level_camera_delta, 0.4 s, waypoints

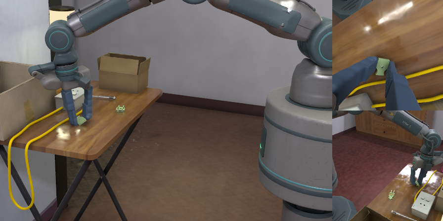R -239 492 1245, 12 99 9, -83 15 -53, 24. Camera 505, 2 34 94, 100 -4 0

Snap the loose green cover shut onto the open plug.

R502489503500501501488
